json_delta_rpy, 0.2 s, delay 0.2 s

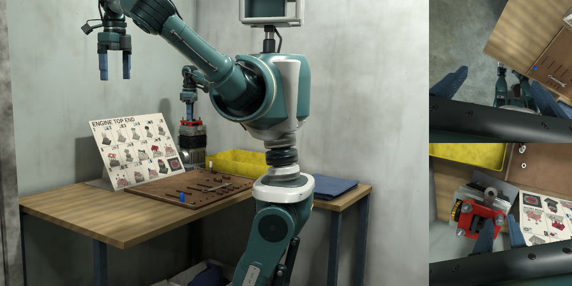R 526 -557 1069, 0 -1 -100, -14 99 -1, 24. L 430 231 1283, 0 0 -100, 0 -100 0, 110. Base. Camera -300 1401 1330, 33 -93 -18, -94 -34 2

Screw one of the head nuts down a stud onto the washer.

{"right": {"position": {"x": 0.2, "y": -0.1, "z": 0.5}, "rotation": {"roll": -0.2, "pitch": 0.4, "yaw": 23.4}}}
